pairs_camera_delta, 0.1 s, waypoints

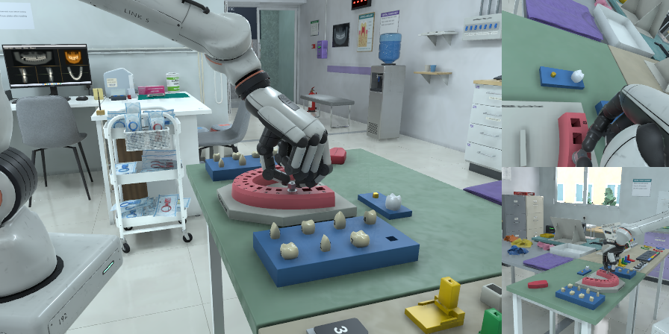R 79 40 718, -4 94 33, 92 17 -35, 1, tips 24 50 154, 26 80 156, 9 64 89, -14 61 79, -31 59 72. Base. Camera 301, -2 -96 -28

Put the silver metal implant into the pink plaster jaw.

position x=-1 y=+1 z=+2 rotation rx=-0.4 ry=+27.1 rz=+8.4 grip=-1 thumb thumb_x=+1 thumb_y=+8 thumb_z=-3 index index_x=+1 index_y=-6 index_z=-3 middle middle_x=+0 middle_y=+0 middle_z=+0 ring ring_x=+0 ring_y=+0 ring_z=+0 little little_x=+1 little_y=+0 little_z=+1 | base forward=+1 left=+1 turn_left=+0.0
